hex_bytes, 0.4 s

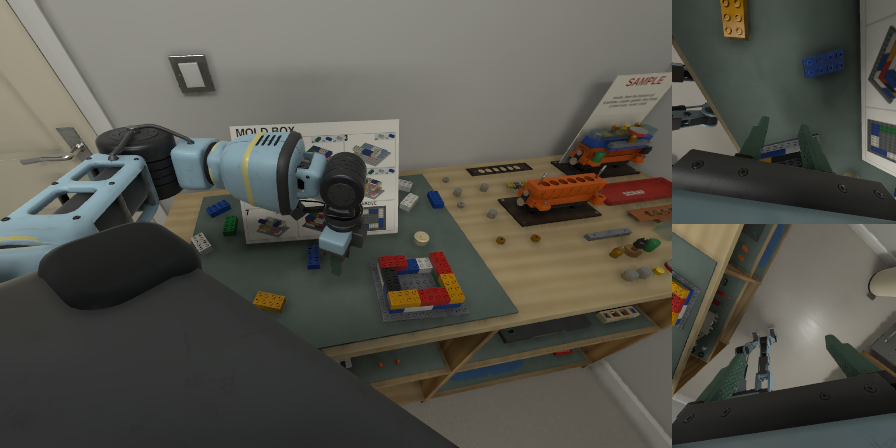R 445 234 -2, 0 100 0, 84 0 -54, 110. L 11 459 347, -1 100 0, 38 0 93, 41. Base. Head 33 45. Camera 565, 0 71 71, 100 0 0

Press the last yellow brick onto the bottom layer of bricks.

8008008008008008000008008008008008008009FC72898C76A800800
